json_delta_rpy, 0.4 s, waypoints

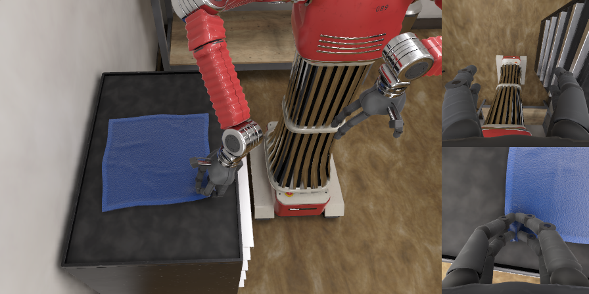R 540 -470 28, 7 -40 -91, -98 -18 0, 0, tips 18 -5 148, 18 6 148, -18 10 146, -18 -9 147. L 468 -57 191, 0 0 -100, 0 -100 0, 126, tips 18 74 147, 18 -74 147, -18 -74 147, -18 74 147. Camera 983 -438 908, -55 1 -84, 3 100 0

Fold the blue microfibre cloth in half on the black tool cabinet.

{"right": {"position": {"x": -26.9, "y": -1.6, "z": 57.0}, "rotation": {"roll": 0.0, "pitch": -0.1, "yaw": -1.2}, "thumb": {"thumb_x": 0.0, "thumb_y": 35.4, "thumb_z": -26.2}, "index": {"index_x": 0.0, "index_y": -47.3, "index_z": -41.2}, "middle": {"middle_x": 0.0, "middle_y": -45.6, "middle_z": -35.8}, "ring": {"ring_x": 0.0, "ring_y": 45.1, "ring_z": -37.1}}, "left": {"position": {"x": -0.3, "y": 0.3, "z": 0.3}, "rotation": {"roll": 0.0, "pitch": -0.1, "yaw": 0.0}}}
